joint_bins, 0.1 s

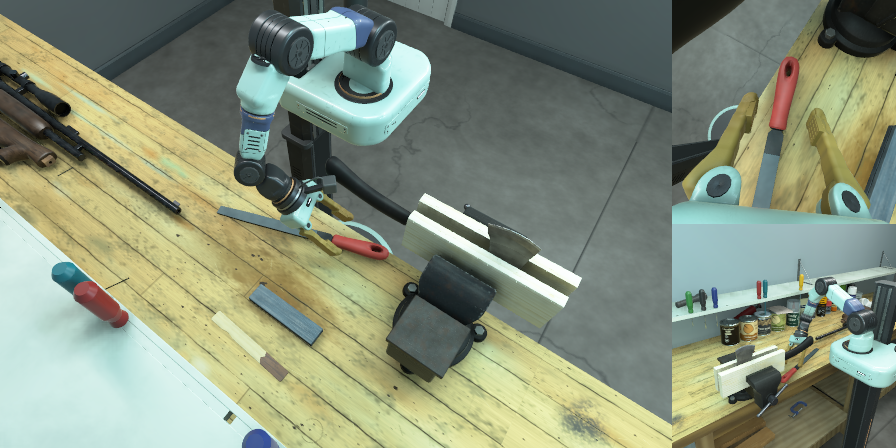R joints 94 58 100 45 56 -147, 172 -240 917, 60 29 -74, 31 -94 -11, 62. Torso joints 808. Camera 436 -593 1632, -33 43 -84, 80 59 -1

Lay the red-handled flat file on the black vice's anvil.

127 131 128 130 126 126 149 128
